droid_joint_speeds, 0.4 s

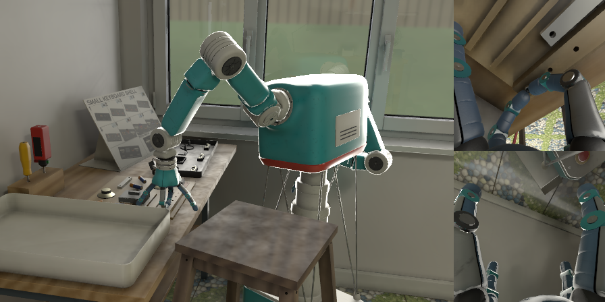R joints -31 6 -16 132 0 -98 0, 152 -252 553, -2 2 -100, 99 13 -2, 126, tips 0 -73 123, 72 0 123, 0 72 123, -72 0 123. L joints 37 133 -89 124 -71 33 -68, 160 589 757, 0 0 -100, 52 -85 0, 4, tips 0 8 111, 87 0 116, 0 -9 111, -86 0 116. Torso joints 312. Base. Camera -731 1392 1291, 61 -74 -29, -76 -64 3

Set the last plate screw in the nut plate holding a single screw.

[0.00, 0.00, 0.00, 0.00, 0.00, 0.00, 0.00, 0.00, 0.000, 0.000, 0.000, 0.000, 0.000, 0.000, 0.000, 0.000, 0.000, 0.000, 0.000, 0.000, 0.08, 0.24, 0.17, 0.10, 0.19, 0.25, -0.07, 1.00, 0.000, -0.007, -0.006, -0.008, 0.000, 0.005, 0.000, 0.010, -0.007, 0.006, 0.000, 0.006, 0.000, 0.000, 0.000, 0.000]
